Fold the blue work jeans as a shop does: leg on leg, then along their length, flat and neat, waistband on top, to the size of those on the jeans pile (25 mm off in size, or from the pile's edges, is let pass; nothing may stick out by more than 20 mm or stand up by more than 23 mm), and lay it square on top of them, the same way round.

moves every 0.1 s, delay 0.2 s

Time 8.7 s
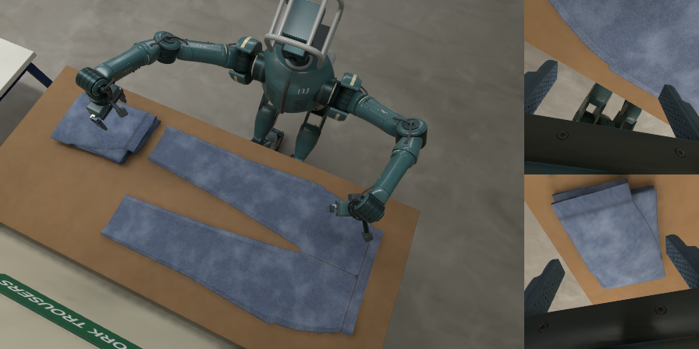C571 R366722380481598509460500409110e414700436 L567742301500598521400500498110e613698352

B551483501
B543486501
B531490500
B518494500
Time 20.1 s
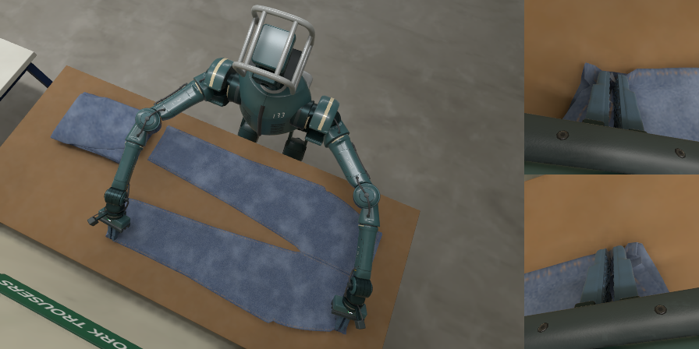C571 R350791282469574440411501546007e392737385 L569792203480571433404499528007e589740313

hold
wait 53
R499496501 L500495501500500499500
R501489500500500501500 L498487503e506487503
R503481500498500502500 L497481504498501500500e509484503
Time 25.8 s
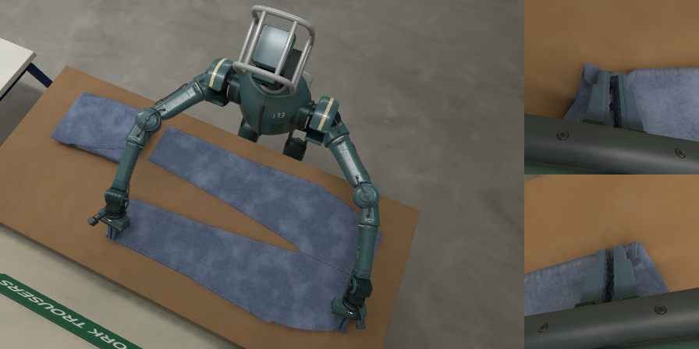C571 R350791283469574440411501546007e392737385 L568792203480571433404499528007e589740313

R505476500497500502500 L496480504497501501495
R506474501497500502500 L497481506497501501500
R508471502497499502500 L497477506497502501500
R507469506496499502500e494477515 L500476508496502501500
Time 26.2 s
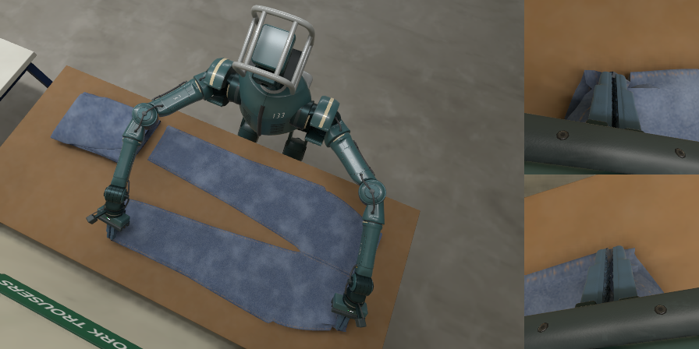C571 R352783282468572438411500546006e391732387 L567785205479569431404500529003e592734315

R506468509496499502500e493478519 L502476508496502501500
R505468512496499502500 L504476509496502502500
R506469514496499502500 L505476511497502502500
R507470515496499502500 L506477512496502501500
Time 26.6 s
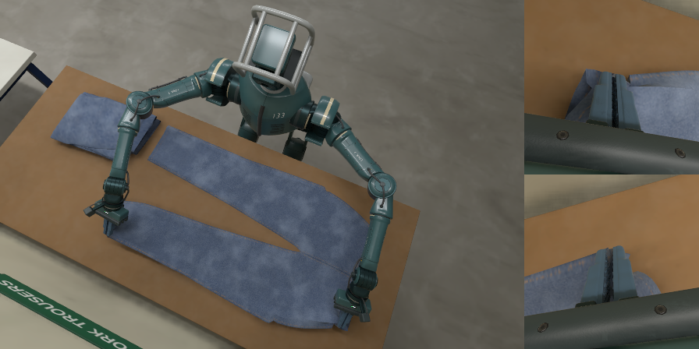C571 R354770285466567434411500545006e388724393 L567775208476565428405500532003e599730319

R508470517496499502500 L507478513496502501500
R508471519496499502500 L507479514496502501500
R508472521496499502500 L508479516496502502500
R509474523496499502500 L509480517496502502500
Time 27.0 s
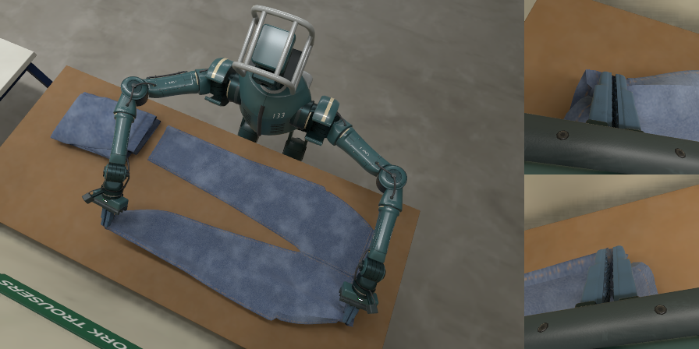C571 R358758292466562429410500544006e385718404 L569766213472561426406500535003e607727325

R510475525496499503500e496492530 L510481518496502501500
R511477526496499502500 L510483519497502501500
R512478526497499502500 L510484520497502502500
R511481527497500502500 L510485520496502502500
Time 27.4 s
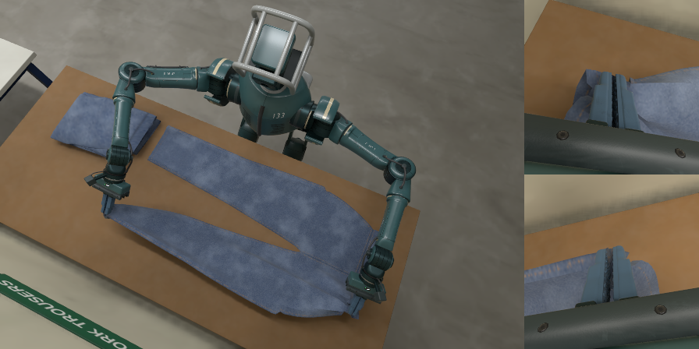C571 R362747302465557425409500542006e382715417 L572758221469556423407500538003e615728332

R511483526496500502500 L510487520496502501500
R510486524497499502500 L510490518497501501500
R509489521498499502500 L508491516498501501500
R505493513498500501500 L505495510
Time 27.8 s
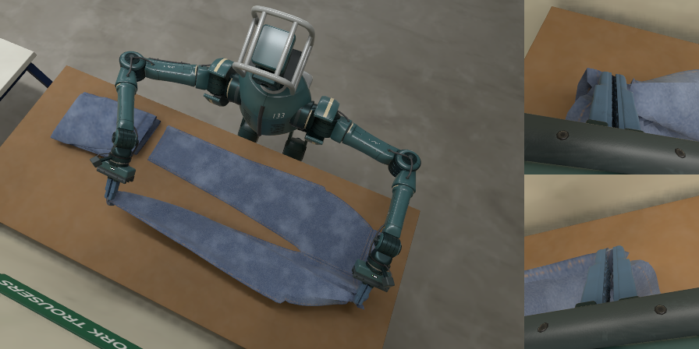C571 R367740313465552422409500541006e380716429 L576752229466551421408500540003e622732341

hold
hold
hold
R502499502 L500499502
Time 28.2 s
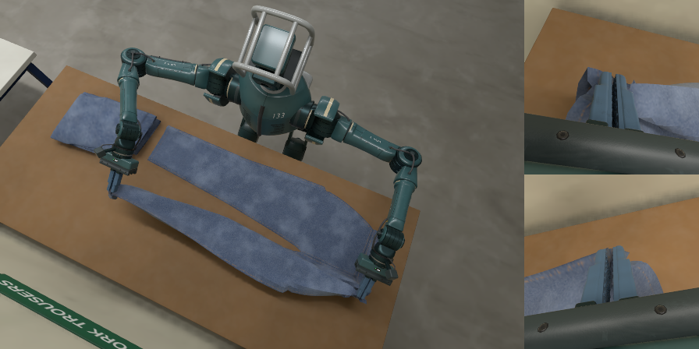C571 R369737317465550421409500541006e380718435 L578750233465550421409500541003e625735345

R504498503 L498498505
R505497503 L498498506499500500500
R505498503 L499498505
hold
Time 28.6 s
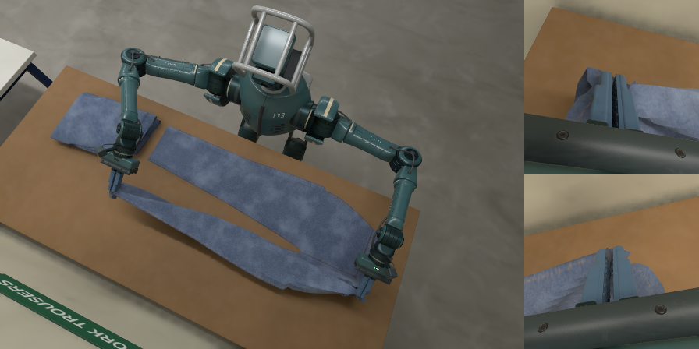C571 R370737318465550421409500541006e379718436 L577750234465550421409500541003e625735345

L499499501
hold
hold
B499500500
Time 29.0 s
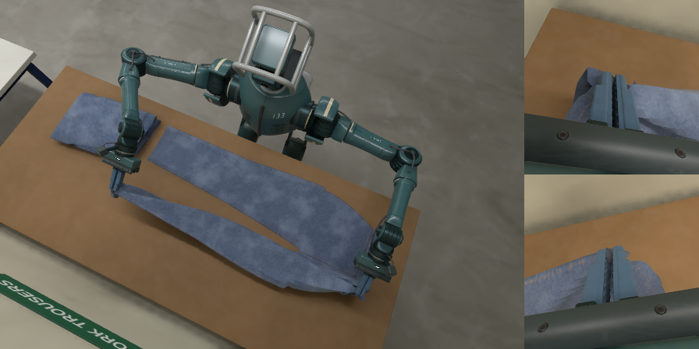C571 R371737319464550421409500541006e380718436 L577750235465550421409500541003e626736346

B492500500
R500499501 B479500500
B463500500
B451500500
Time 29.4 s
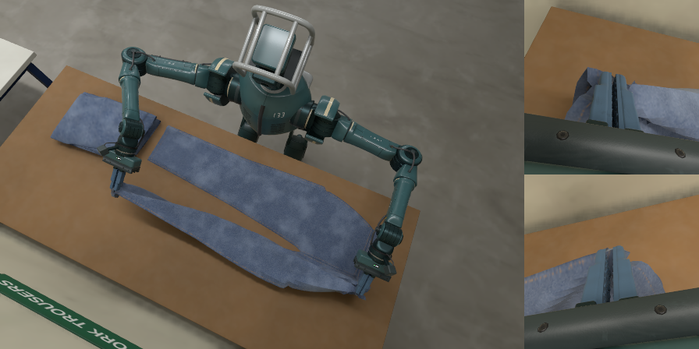C571 R372737320465550421409500541006e380718437 L577750236465550421409500541003e626736347

R500498502500500500500 B443500500
R500499501 B442500500
B445500500
B454500500
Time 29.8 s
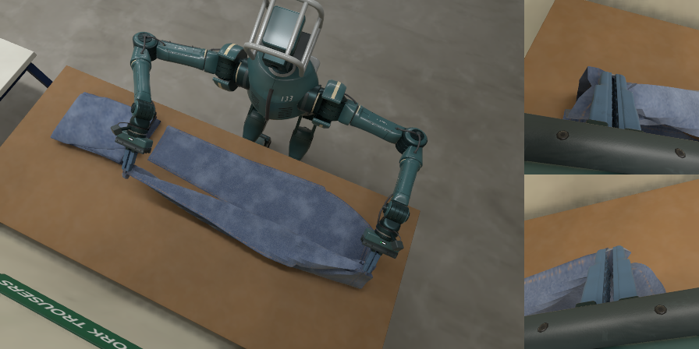C571 R380737340465550421409500541006e387718454 L586750255465550421409500541003e634736364

B466500500
B482500500
hold
hold
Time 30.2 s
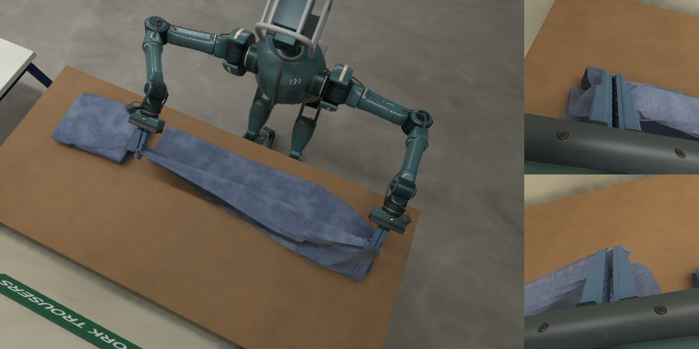C571 R388736356465550421409500541006e396718472 L593749272465549421409500541003e642736383

hold
hold
hold
hold
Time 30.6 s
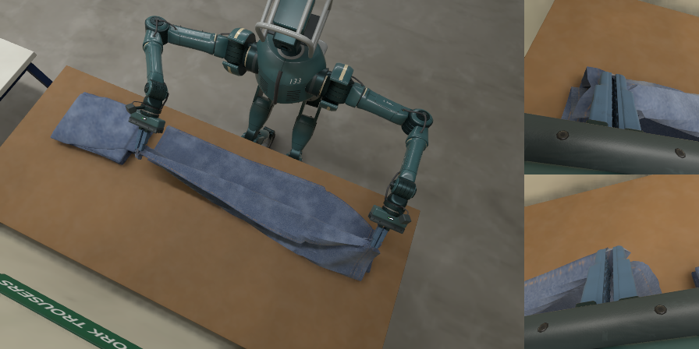C571 R388737356465550421409500541006e396718473 L593750272465550421409500541003e643736384

hold
hold
hold
hold
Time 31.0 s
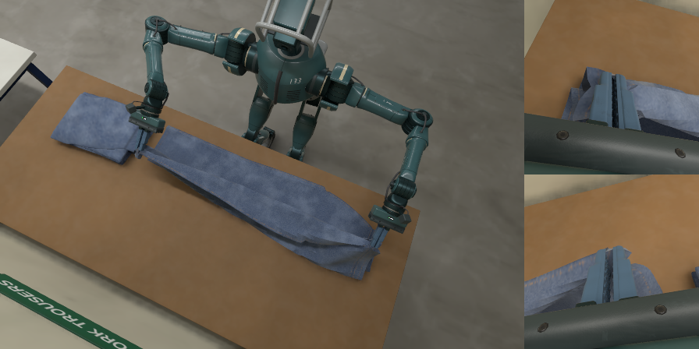C571 R388737356465550421409500541006e396718473 L593750272465550421409500541003e643736384

hold
hold
hold
hold
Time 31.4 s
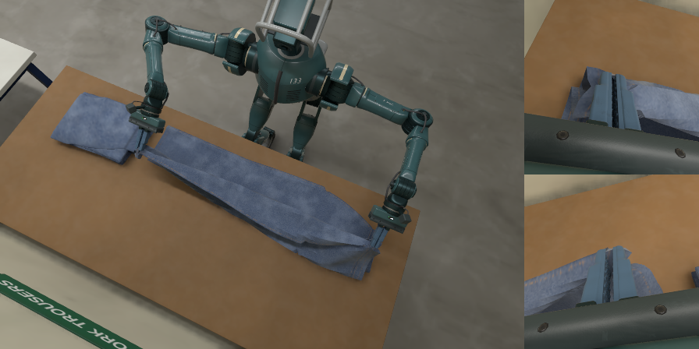C571 R388737356465550421409500541006e396718473 L593750272465550421409500541003e643736384

hold
hold
hold
hold
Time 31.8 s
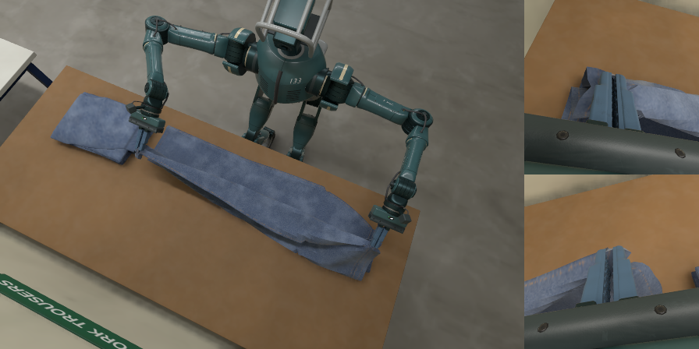C571 R388737356465550421409500541006e396718473 L593750272465550421409500541003e643736384

hold
hold
hold
hold
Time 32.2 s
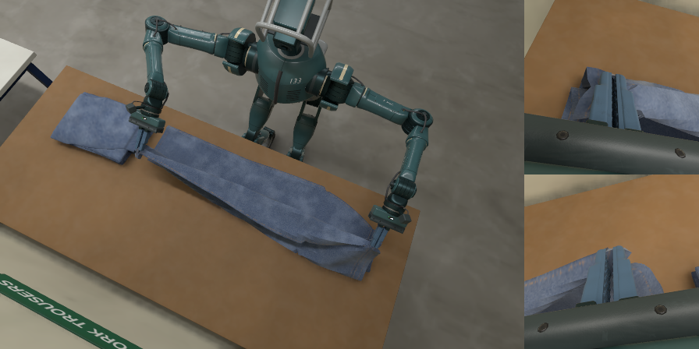C571 R388737356465550421409500541006e396718473 L593750272465550421409500541003e643736384

hold
hold
hold
hold
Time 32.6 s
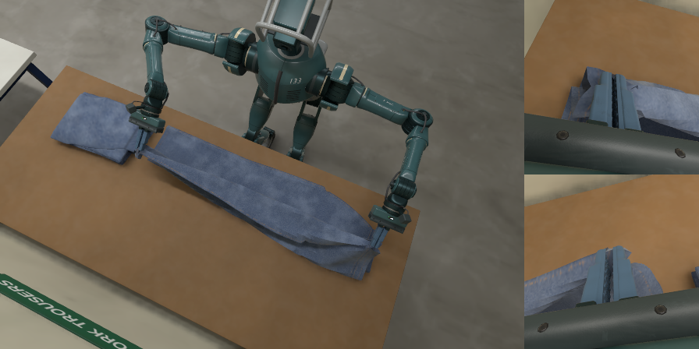C571 R388737356465550421409500541006e396718473 L593750272465550421409500541003e643736384

hold
hold
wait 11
R500510499 L500500500
R500520497 L499501500
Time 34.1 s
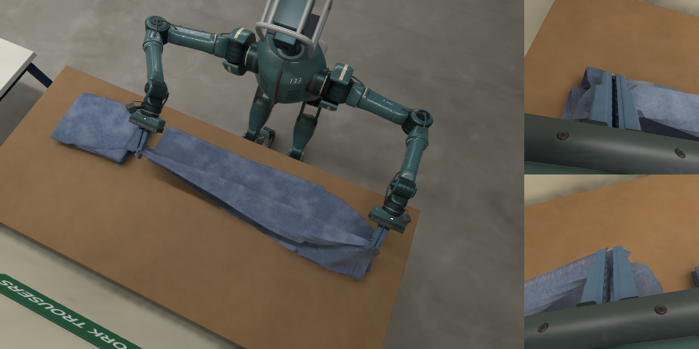C571 R388737356465550421409500541006e396718473 L593750272465550421409500541003e643736384

R499527497 L499502500
R499528497 L500502501
R500529500 L501502502
R502526504 L501503502
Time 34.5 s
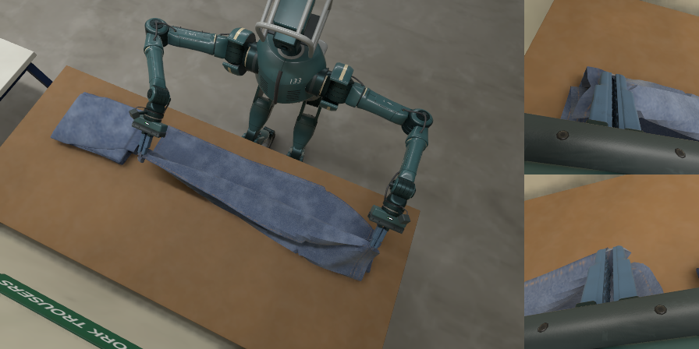C571 R388745355465550421409500541006e396720473 L593750272465550421409500541003e643736384

R506516513500499500500 L503506506
R510507522500497500500 L506508510
R512503525500496500500 L507509513
R511503524500496500500 L506509513499500500500
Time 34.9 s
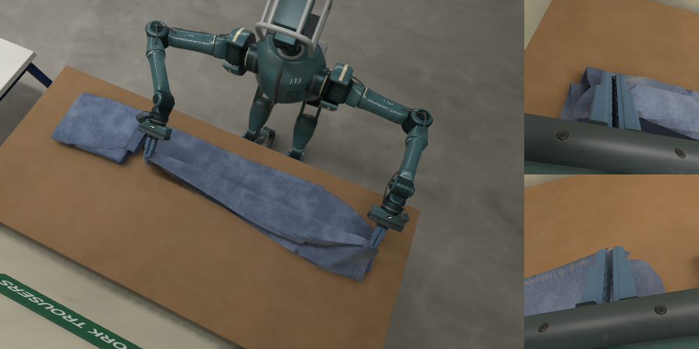C571 R389754358465550421408500540006e395725475 L594753274465550421409500541003e643737385

R510504522500497500500 L505511512499500501500
R510506522500497500500 L506511512499500501500
R510508522500497500500 L506511511
R510509522500496500500 L505512511499500500500
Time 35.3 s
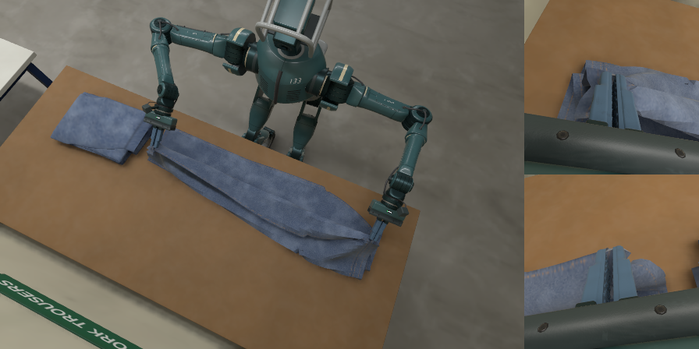C571 R394756368470550419406500535006e395731485 L596757279464548420409500541003e646741390

R509510521500496500500 L505512511
R509512520500497500500 L505513510499500500500
R509513519500497500500 L505513510
R509513518500496500500 L504514509499501501500
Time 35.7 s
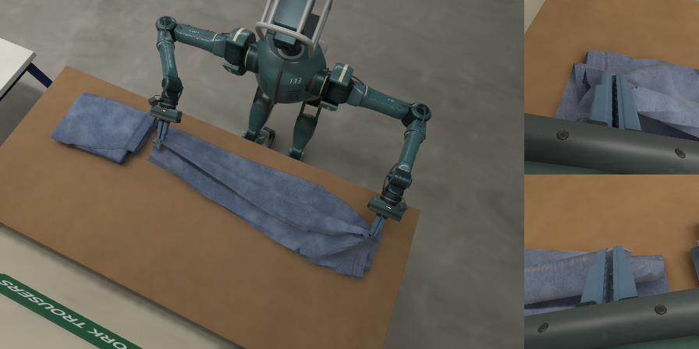C571 R398760377474550417405500530006e398738495 L598762284464547419409500541003e648744396

R508515518501496499500 L504513509
R508516517501496500500 L504514508499500500500
R507517516500497500500 L504515508499500500500e502508510
R507518516500497500500 L503515508e502510511
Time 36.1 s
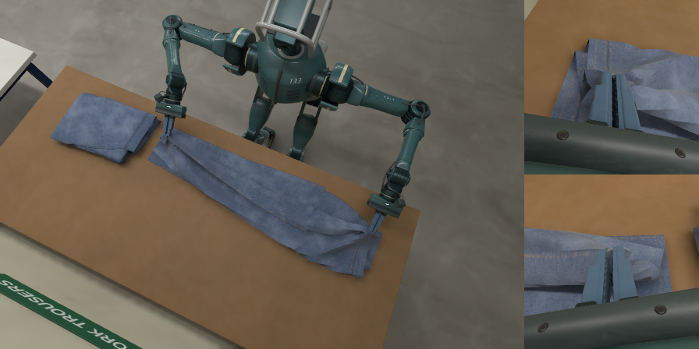C571 R401766385479550416403500525006e402745504 L600767288463546419409500541003e649747401

R507519515500496500500 L503515507499500501500
R506520513500496500500e513511514 L503515506
R505520512500497500500e513512513 L503516506
R505519510500497500500 L502515505499500500500
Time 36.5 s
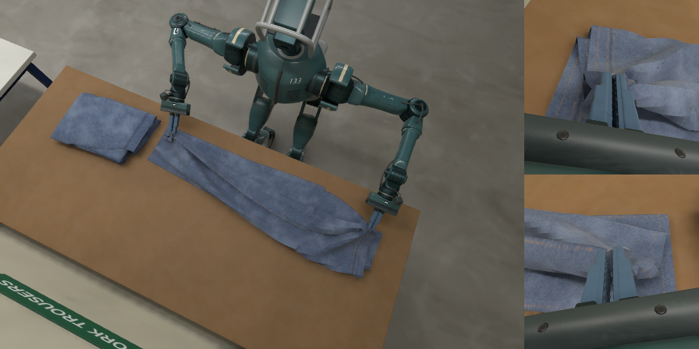C571 R404774391483550415402500520006e407750512 L601774291463544418409500541003e650750405

R503512507 L501510503
R501505503
hold
hold
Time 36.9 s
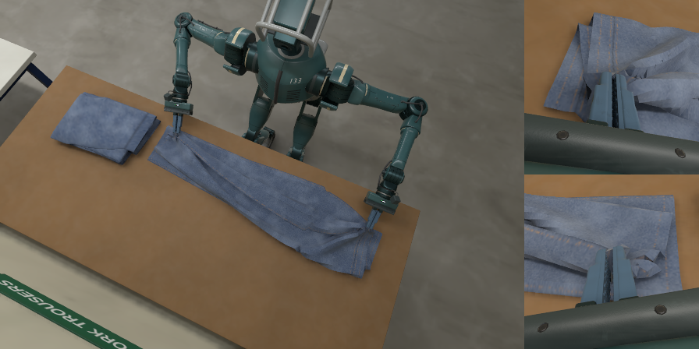C571 R405780395486549414401500516006e412753517 L602779292463543418409500541003e651751407

hold
L502507499505500498500
L503515497509500496500
L503518496510500495500
L504516496509500496519
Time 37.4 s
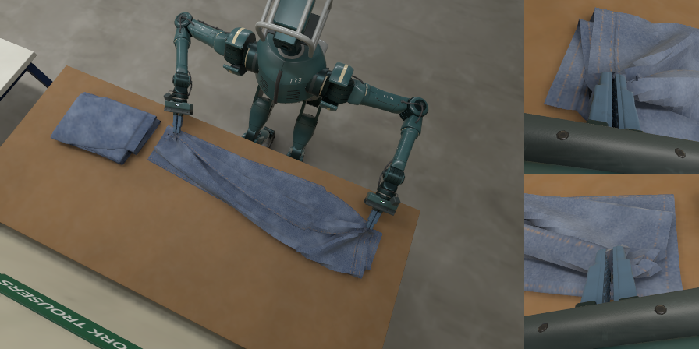C571 R405780395486549414401500516006e412753517 L602781292464548420409500541003e651751406

L505511497
L507506497502500499538
L509503496
L510501496500500500537
